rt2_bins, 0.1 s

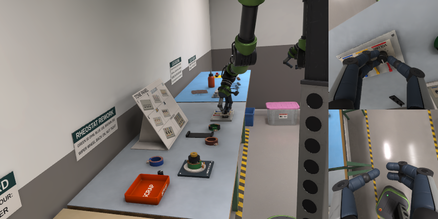R 342 -559 229, 31 -40 -87, -85 -52 -7, 13, tips 0 -16 130, 12 14 131, -12 14 130. L 475 -46 55, 6 -2 -100, -10 99 -2, 14, tips 0 17 144, 12 -16 146, -12 -12 147. Base. Camera -645 1242 572, 77 -58 -28, -62 -78 -9

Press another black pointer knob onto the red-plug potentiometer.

0 128 128 128 128 128 128 229 128 128 128 128 128 128 128 128 128 128 128 129 128 128 128 231 128 128 128 128 128 128 128 128 128 128 128 128
